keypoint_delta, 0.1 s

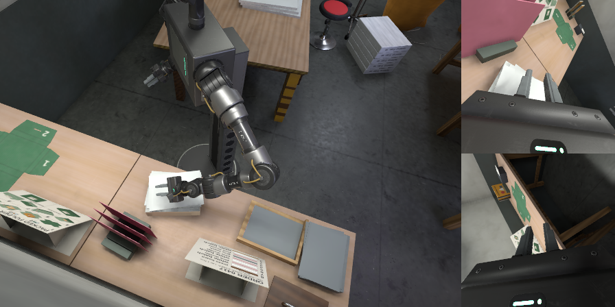R -395 1178 1177, -79 50 -36, 46 87 20, 22. L -236 1169 495, -84 52 14, -16 -49 86, 25. Base. Camera 1386, 7 85 52, 100 -8 0

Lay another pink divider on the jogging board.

R500500500 L480484460511510518501502513 B500500500
